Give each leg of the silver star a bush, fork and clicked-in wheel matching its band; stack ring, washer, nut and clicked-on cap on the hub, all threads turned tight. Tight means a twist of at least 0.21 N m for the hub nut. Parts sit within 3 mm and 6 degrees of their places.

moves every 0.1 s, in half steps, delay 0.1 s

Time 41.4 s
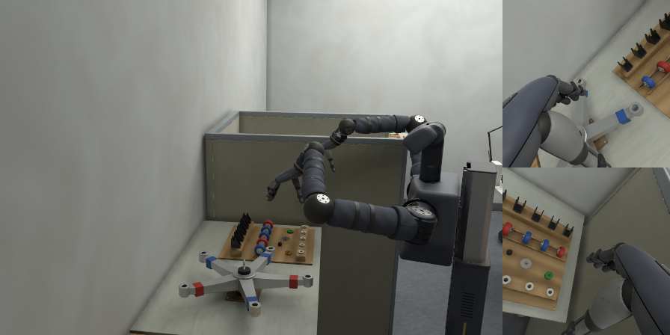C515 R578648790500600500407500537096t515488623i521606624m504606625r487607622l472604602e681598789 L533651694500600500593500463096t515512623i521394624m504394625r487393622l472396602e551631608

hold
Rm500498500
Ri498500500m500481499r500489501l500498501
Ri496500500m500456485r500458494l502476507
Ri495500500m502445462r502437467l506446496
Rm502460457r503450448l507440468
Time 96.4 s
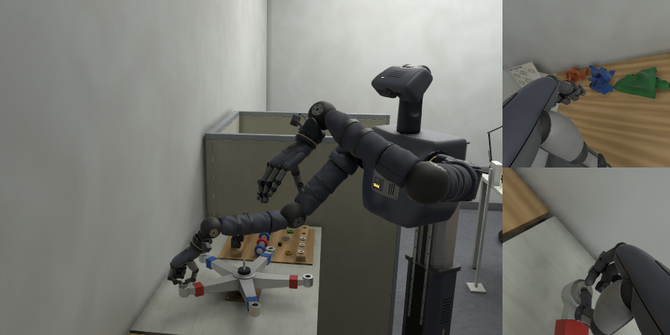C515 R442709635503600497401502488001t517534605i519558606m506544574r490540566l478539560e537660672 L519600551500600500590500544096t515512623i521394624m504394625r487393622l472396602e593580507

R505534502512500512500i498506505
R504536502523500502500t501496505
R503536503524500491500
R503536503508500486500
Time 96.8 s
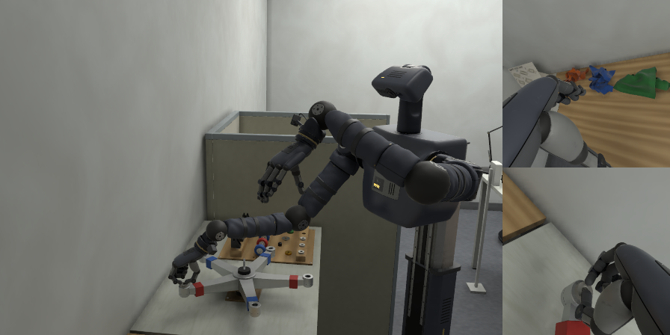C515 R442709635494600501401494487001t517536605i518559607m506544574r490540566l478539560e540663672 L519599551500600500590500544096t515512623i521394624m504394625r487393622l472396602e593580507

R503536503491500490500t501495505
R505536504490502493500i498506505
Ri498507505
Rt501494505
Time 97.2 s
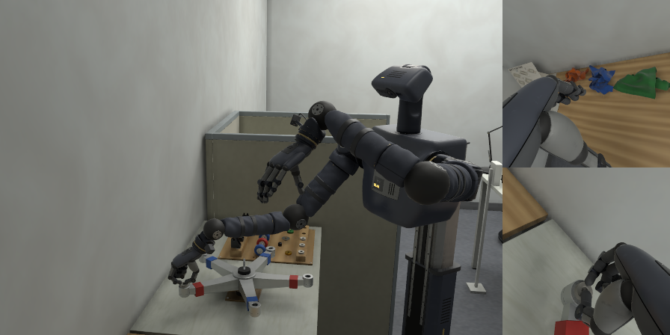C515 R442709635498600499401498488000t517536606i518559607m506544574r490540566l478539560e539662672 L519599551500600500590500544096t515512623i521394624m504394625r487393622l472396602e593580507

Rt502494505
R503534503i498507505
R503526503t502493505
R505516502i498508505
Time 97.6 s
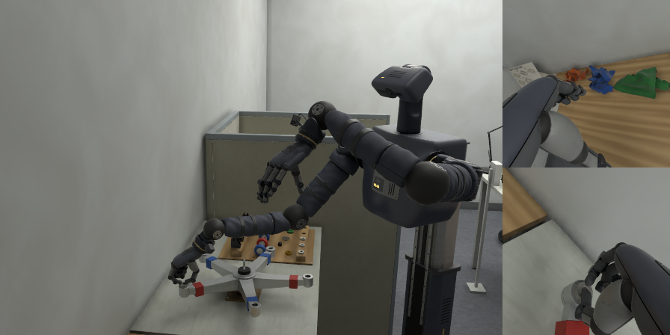C515 R442709635498600499401498488001t517536606i518559607m506544574r490540566l478539560e539662672 L519599551500600500590500544096t515512623i521394624m504394625r487393622l472396602e593579507

R505506502
R504496502
R503488503t500495502
R501482503t500493500i500504499
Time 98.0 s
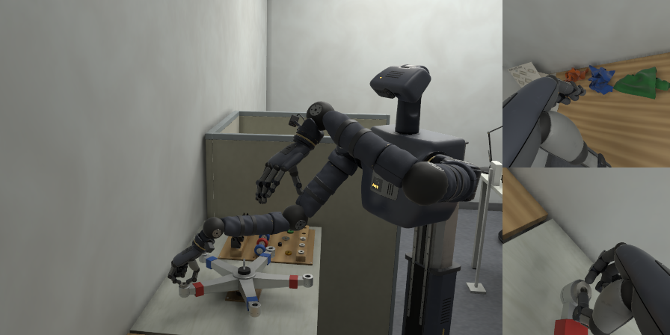C515 R442708635499600500401499488007t519532610i517564611m506544574r490540566l478539560e539662672 L518600551500600500590500544096t515512623i521394624m504394625r487393622l472396602e593580507

R500484500t498491497i500506496
Rt498494496i500504496
Rt498498497
R500500500
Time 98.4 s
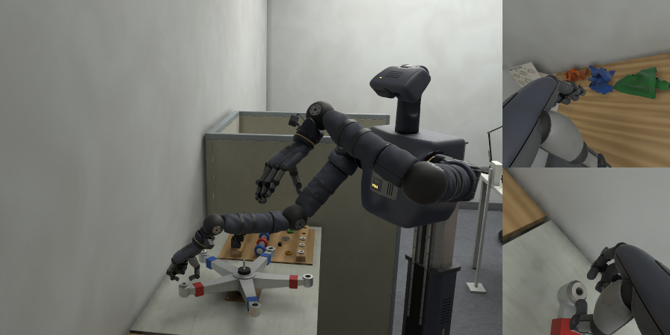C515 R442705635500600500401500488020t517523606i517571608m506544574r490540566l478539560e539662672 L518600551500600500590500544096t515512623i521394624m504394625r487393622l472396602e593579507

hold
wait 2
R504484506
R510466517
R523452541498498499500
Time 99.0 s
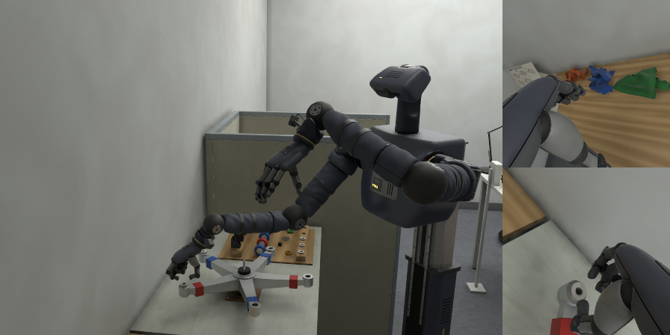C515 R443704635500600500401500488019t517523606i517571608m506544574r490540566l478539560e539662673 L518600551500600500590500544096t515512623i521394624m504394625r487393622l472396602e593579507

R537450565
R550454588
R559462603501498498500
R566470608
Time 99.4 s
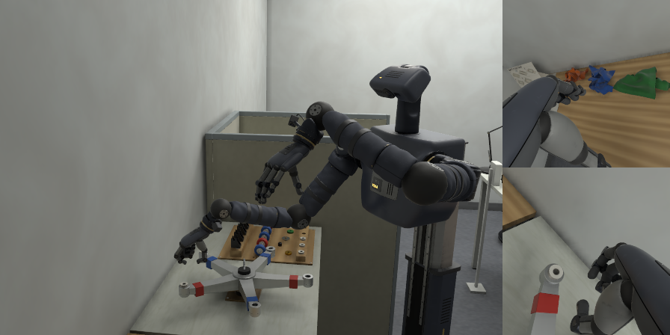C515 R451693651500600499401500487019t517523606i517571608m506544574r490540566l478539560e547666689 L518600551500600500590500544096t515512623i521394624m504394625r487393622l472396602e593579507

R568476607500498500500
R570482608500496500500
R573486607
R575490606501498498500
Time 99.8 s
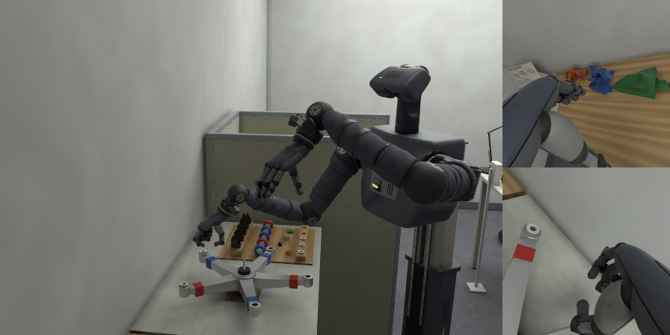C515 R465688673499600500401499485019t517523606i517571608m506544574r490540566l478539560e562668707 L518600551500600500590500544096t515512623i521394624m504394625r487393622l472396602e593579507

R577492602501496498500
R580496599
R584498597
R589502595501498498500
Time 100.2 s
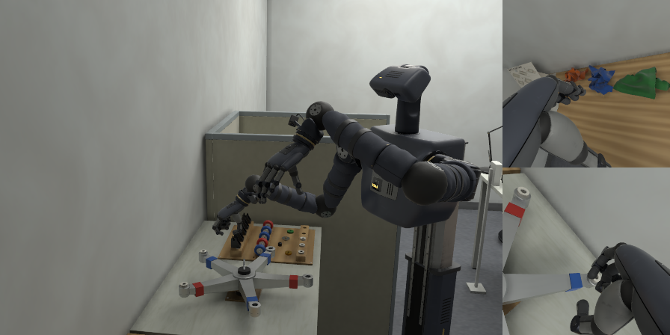C515 R482687695500600500401500483019t517523606i517571608m506544574r490540566l478539560e581665721 L518600551500600500590500544096t515512623i521394624m504394625r487393622l472396602e593579507

R592504589500496500500e604486527
R593508585500496500500
R597512583
R600516580501498498500
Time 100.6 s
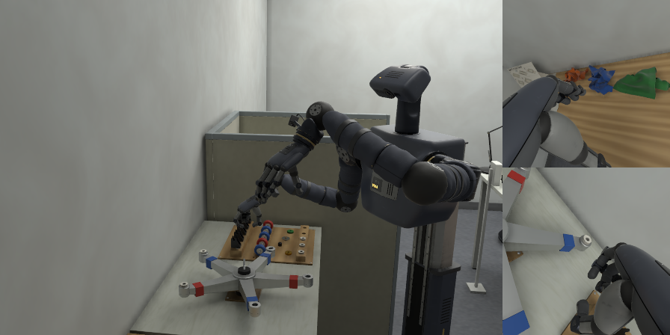C515 R501688714499600500402499481019t517523606i517571608m506544574r490540566l478539560e604661725 L518600551500600500590500544096t515512623i521394624m504394625r487393622l472396602e593580507

R602518576501496498500
R603522574
R602528572e591472477
R603534568500498500500e582474469
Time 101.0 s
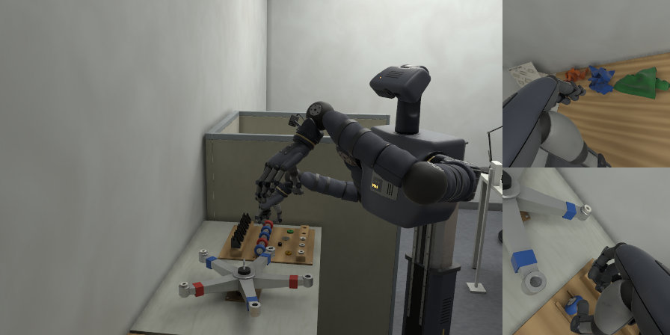C515 R520691728500600500402500479019t517523606i517571608m506544574r490540566l478539560e620656725 L518600551500600500590500544096t515512623i521394624m504394625r487393622l472396602e593580507

R603540564e573472469
R600552560501498498500e560476470
R592562554501498498500e544486469
R573570543500498500500e525498474
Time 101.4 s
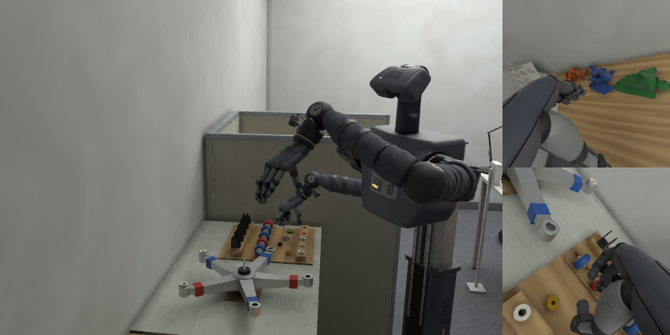C515 R544701744500600500403500477019t517523606i517571608m506544574r490540566l478539560e639650716 L518600551500600500590500544096t515512623i521394624m504394625r487393622l472396602e593579507

R553570533e509508480
R529562518
R513546506
R504526502
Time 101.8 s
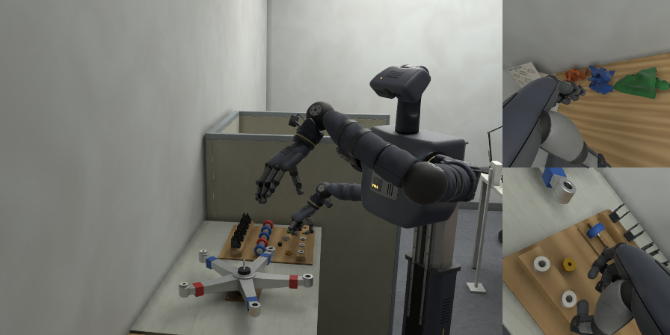C515 R554714750500600500403500477019t517523606i517571608m506544574r490540566l478539560e640652713 L518600551500600500590500544096t515512623i521394624m504394625r487393622l472396602e593580507

hold
hold
hold
hold
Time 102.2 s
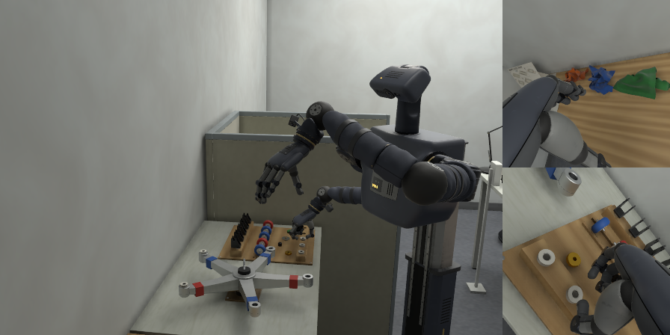C515 R554717750500600500403500477019t517523606i517571608m506544574r490540566l478539560e639653713 L518600551500600500590500544096t515512623i521394624m504394625r487393622l472396602e593580507

R500512500
R500524500
R500530500
R500528500
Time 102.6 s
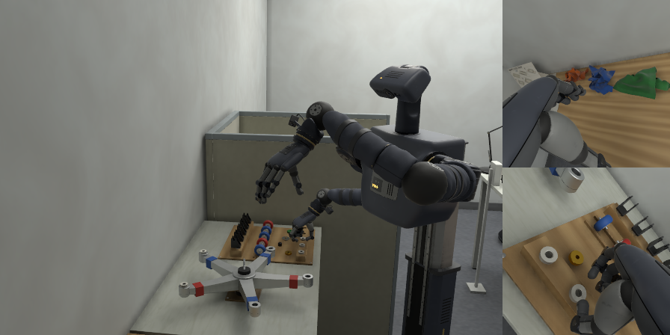C515 R555721750500600500403500477019t517523606i517571608m506544574r490540566l478539560e638654712 L518600551500600500590500544096t515512623i521394624m504394625r487393622l472396602e593580507

R498524499
R500518500
R500510500
R500506500
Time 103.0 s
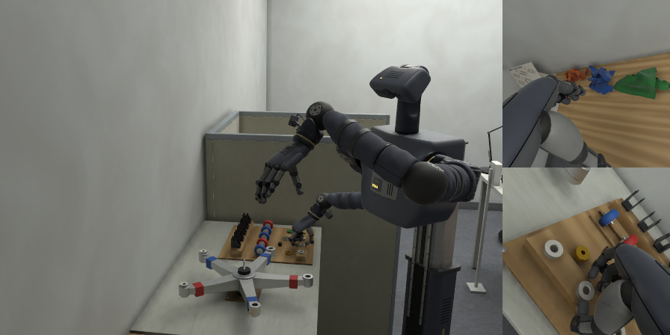C515 R554725750500600500403500477019t517523606i517571608m506544574r490540566l478539560e636655712 L518600551500600500590500544096t515512623i521394624m504394625r487393622l472396602e593580507

R500502500
hold
Rt501504500i501496500
Rt501505500i501495500
hold
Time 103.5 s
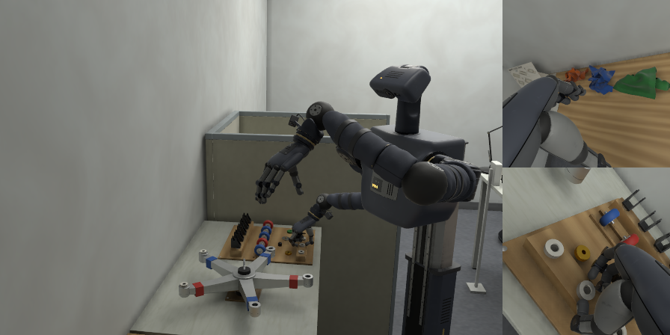C515 R554725750500600500403500477016t517525606i517569607m506544574r490540566l478539560e636656712 L518600551500600500590500544096t515512623i521394624m504394625r487393622l472396602e593580507

Ri500495500
Rt500499500i500496500
Rt499496500i500496500
Rt500508497i501492497m500500499r500500499l501500499
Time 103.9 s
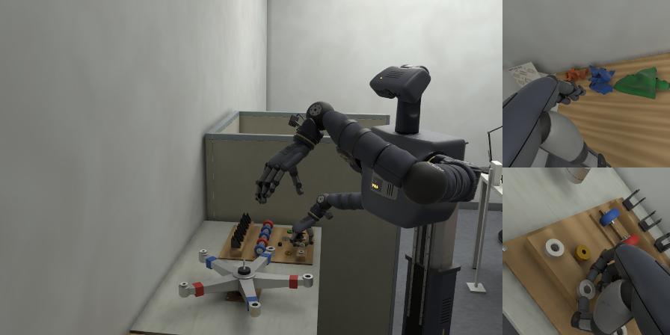C515 R554725750500600500403500477012t518526606i518564607m506543574r490540566l478539560e636656711 L518600551500600500590500544096t515512623i521394624m504394625r487393622l472396602e593580507

Rt502520492i503485491m500500497r500500497l501500497
Rt503527487i505479485
Rm500500497r500500497l501500497
Rt503527485i506475483m500500497r500500497l501500498
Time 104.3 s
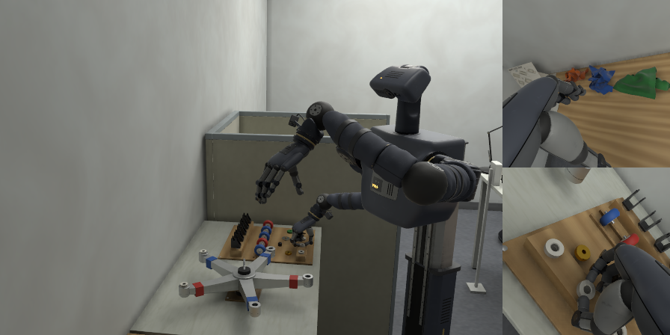C515 R554725750500600500403500477010t518528607i518563608m506544571r490540563l479539557e636656712 L518600551500600500590500544096t515512623i521394624m504394625r487393622l472396602e593580507

Rm500500497r500500497l500500498
Rm500500497r500500497l500500498
hold
R500496500m500500497r500501497l500501498
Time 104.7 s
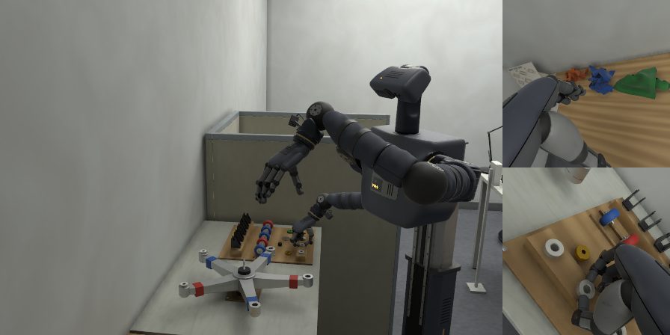C515 R554725750500600500403500477010t518529607i518563608m506544567r490540560l479539554e636656712 L518600551500600500590500544096t515512623i521394624m504394625r487393622l472396602e593580507

R500488500
R500478500m500500497l500501498
R500472500i506474481m500501498r499501498
R499470497
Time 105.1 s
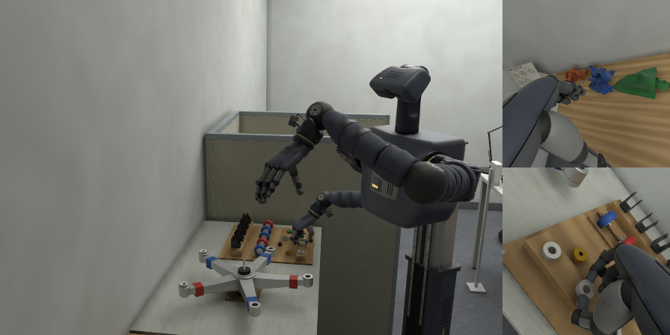C515 R555722750500600500403500477009t519529607i518563608m506544564r490541557l479541552e637655712 L518600551500600500590500544096t515512623i521394624m504394625r487393622l472396602e593580507

R497466497500498500500
R490458489500492500500m500501499r500502499l500501499
R477450479500484500500
R459448460500474500500
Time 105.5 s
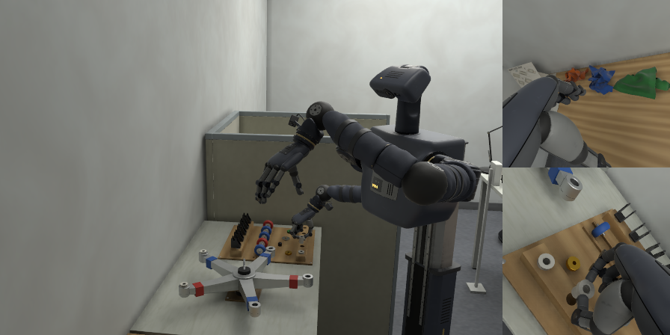C515 R552713747500600500404500471010t519529607i518563608m506545563r490543556l478542551e639651715 L518600551500600500590500544096t515512623i521394624m504394625r487393622l472396602e593580507

R443450442500462500500
R430456427498454499500
R422462419498454499500
R417468417500464500500
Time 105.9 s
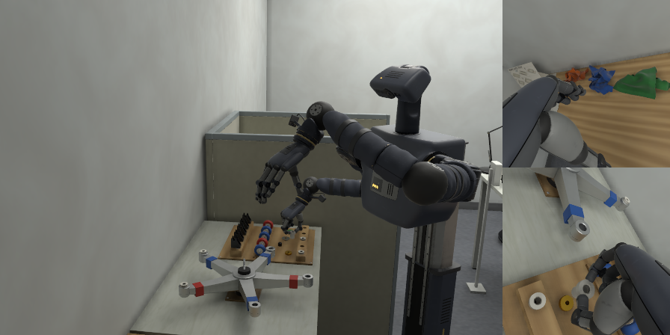C515 R540704735500600500415500447010t519529607i518563608m506545563r490543556l478542551e634650722 L518600551500600500590500544096t515512623i521394624m504394625r487393622l472396602e593580507

R417474417500476500500e431520528
R427480424
R437488435
R454500451499500502500
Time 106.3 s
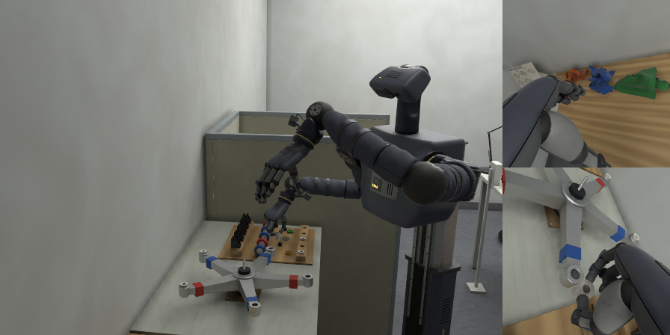C515 R524699718501600500424501435010t519529607i518563608m506545563r490543556l478542551e620653729 L518600551500600500590500544096t515512623i521394624m504394625r487393622l472396602e593580507

R468506468
R485506485
Rt501526483
hold
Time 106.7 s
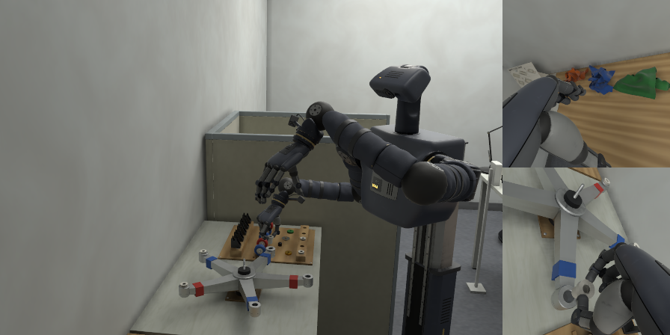C515 R518700712500600500424500435010t519529607i518563608m506545563r490543556l478542551e613656729 L518600551500600500590500544096t515512623i521394624m504394625r487393622l472396602e593580507

hold
hold
R502508501499494497500
R504514502500490496500
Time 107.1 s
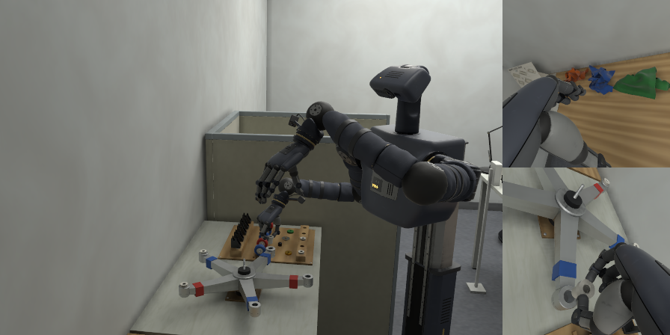C515 R519700712501600500425500434010t519529607i518563608m506545563r490543556l478542551e613656729 L518600551500600500590500544096t515512623i521394624m504394625r487393622l472396602e593580507

R504518502502492496500
R502520501
R500520500
R500522500
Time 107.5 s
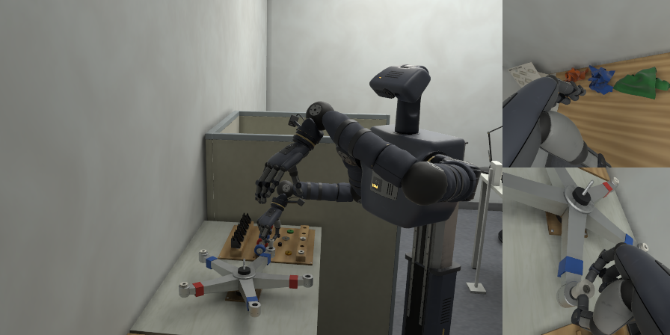C515 R519704713502600500427502431010t519529607i518563608m506545563r490543556l478542551e612656729 L518600551500600500590500544096t515512623i521394624m504394625r487393622l472396602e593580507

R500522500
R500522500
R500514500t500525484
hold
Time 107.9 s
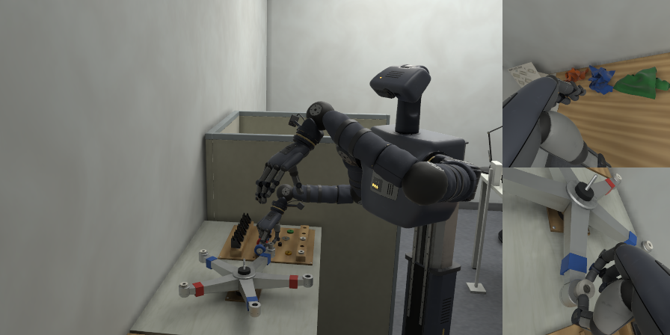C515 R519708713502600500427502431010t519530607i518564608m506545563r490543556l478542551e612657728 L518600551500600500590500544096t515512623i521394624m504394625r487393622l472396602e593579507

hold
hold
R500512500505500494500
R500512500507500490500
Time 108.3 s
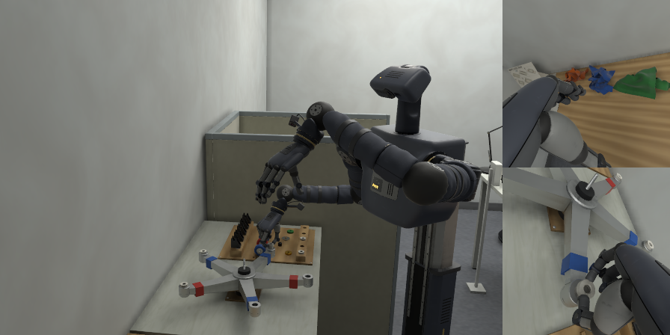C515 R519708712503600502427504431010t517530607i518564608m506545563r490543556l478542551e611657729 L518600551500600500590500544096t515512623i521394624m504394625r487393622l472396602e593580507

R502510501498500499500
R505508504488500512500
R505508504487500514500
R503506503492500507500
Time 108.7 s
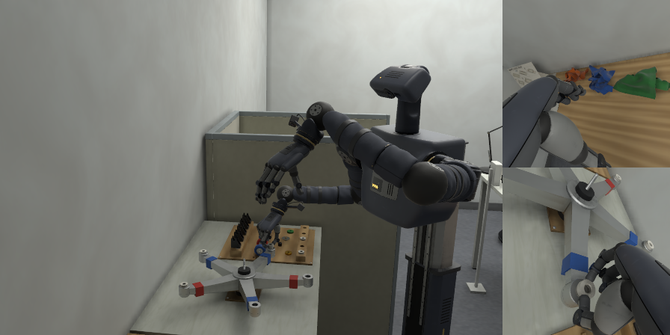C515 R519709712500600498427498431010t517530607i518564609m506545563r490543556l478542551e612657728 L518600551500600500590500544096t515512623i521394624m504394625r487393622l472396602e593580507

R502506501502500496500
R500506500509500491500
R500506500508500493500
hold
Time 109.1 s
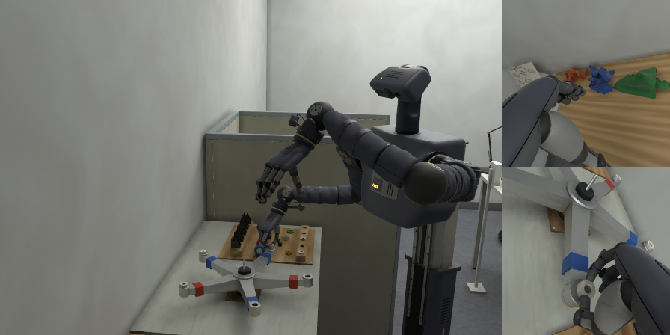C515 R519709712502600500427501431010t517530607i518564608m506545563r490543556l478542551e612657728 L518600551500600500590500544096t515512623i521394624m504394625r487393622l472396602e593580507

hold
R502510501
R502514501
R502516501
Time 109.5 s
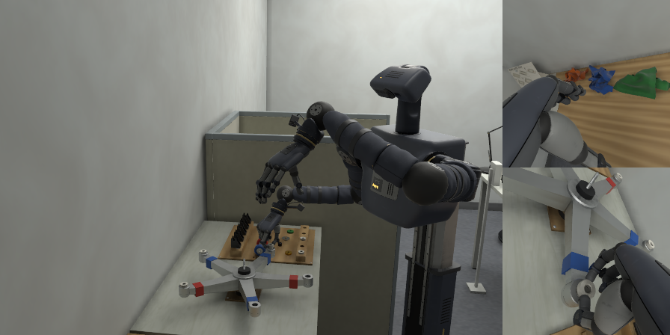C515 R519709712502600500427501431010t516530607i518564608m506545563r490543556l478542551e612657728 L518600551500600500590500544096t515512623i521394624m504394625r487393622l472396602e593580507

hold
hold
hold
R502514501506500492500
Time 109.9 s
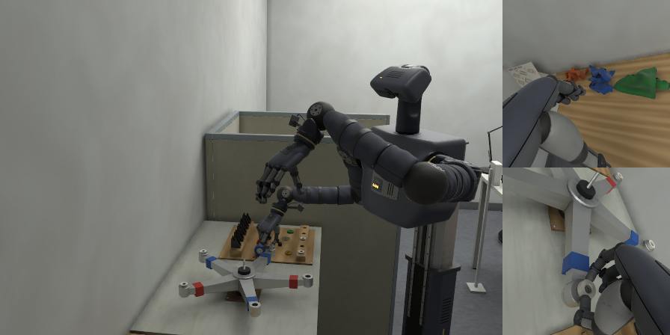C515 R519709712502600500427501431010t516530607i518564609m506545563r490543556l478542551e612657728 L518600551500600500590500544096t515512623i521394624m504394625r487393622l472396602e593580507

R500514500509500489500
R502512501498500499500
R505512504485500513500
R505512504487500514500
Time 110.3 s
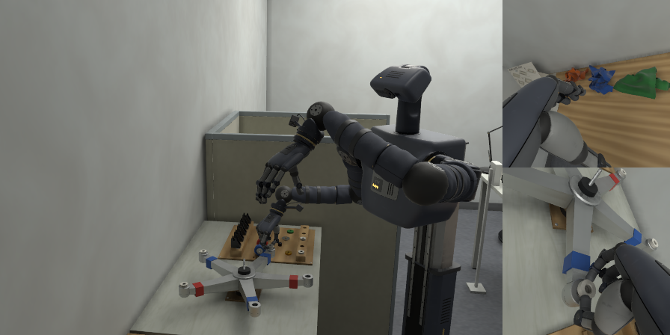C515 R519710712503600501427502431010t516530606i518564608m506545563r490543556l478542551e610657729 L518600551500600500590500544096t515512623i521394624m504394625r487393622l472396602e593580507

R503512503495500506500
R502510501502500496500
R500510500507500490500t504524486
R500510500507500490500
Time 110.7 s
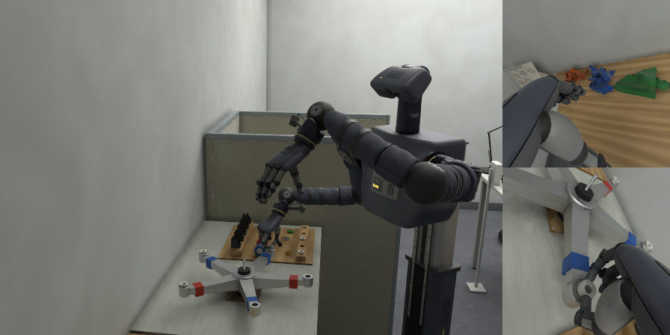C515 R519710712500600499427499431010t516530606i518564608m506545563r490543556l478542551e612657728 L518600551500600500590500544096t515512623i521394624m504394625r487393622l472396602e593580507

hold
hold
R502512501505500494500
R500514500509500489500
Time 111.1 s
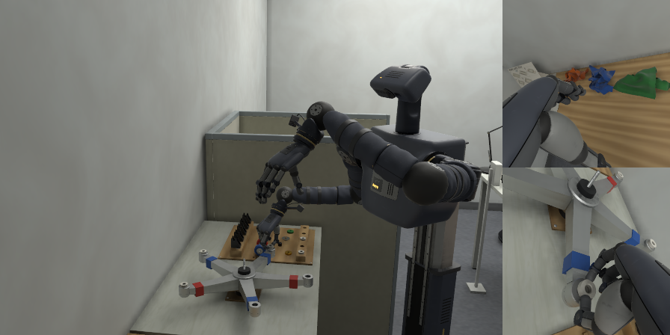C515 R519710712502600500427502431010t516530606i518564608m506545563r490543556l478542551e611657728 L518600551500600500590500544096t515512623i521394624m504394625r487393622l472396602e593580507

R501514503496500489500
R503514503483500494500
R505514504485500509500
R505512502498502519500
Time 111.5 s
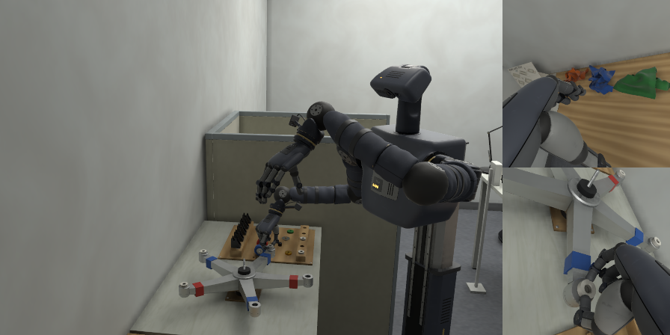C515 R519710712506600496428502431010t516530606i518564608m506545563r490543556l478542551e609656730 L518600551500600500590500544096t515512623i521394624m504394625r487393622l472396602e593580507

R505512498514502517500
R503510497521500507500
R501508498509500495500
R501506503495500487500
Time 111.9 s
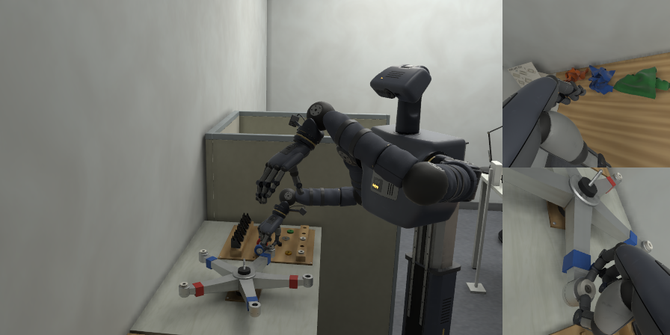C515 R519711712497600504427500431009t517531606i518564608m506545563r490543556l478542551e614657726 L518600551500600500590500544096t515512623i521394624m504394625r487393622l472396602e593580507

R501506503
R501506503498500495500
R504506502
Rt502523488i505474482
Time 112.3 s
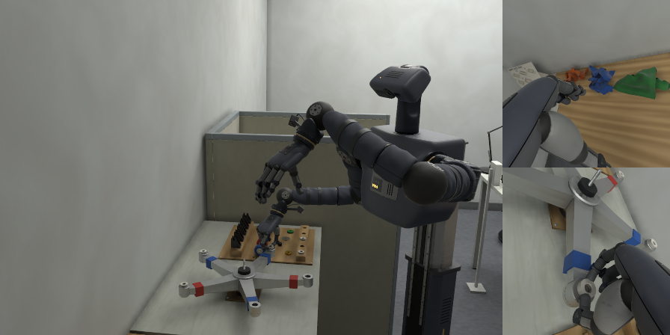C515 R519711712502600500427501431009t517531605i518564608m506545563r490543556l478542551e611657728 L518600551500600500590500544096t515512623i521394624m504394625r487393622l472396602e593580507

hold
R504502502500500500500
R504500502499500502500t502518492i504479488
Rt501506498i501492497
